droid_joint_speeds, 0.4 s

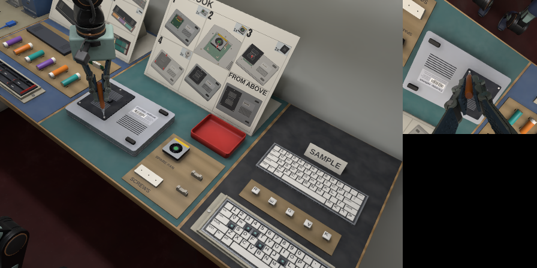R joints -36 35 -46 115 36 45 100, 464 -10 116, 0 0 -100, -75 66 0, 11. Torso joints 371. Base. Camera 21 -596 739, 59 35 -73, 59 -80 9

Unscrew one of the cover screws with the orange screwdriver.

[-0.19, 0.16, -0.29, -0.02, 0.26, 0.14, 1.20, 0.96, 0.000, 0.000, 0.000, 0.000]
